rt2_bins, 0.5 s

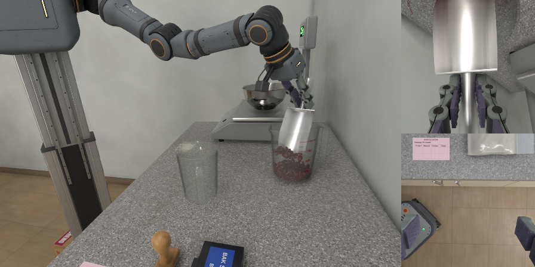R 634 -226 285, 23 27 -94, 70 -71 -4, 106. L 591 605 194, 7 54 -84, -99 -4 -11, 16. Camera 995 91 346, -84 42 -34, 47 88 -9

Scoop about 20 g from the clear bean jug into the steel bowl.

0 128 128 128 128 128 128 0 110 147 151 71 108 165 252
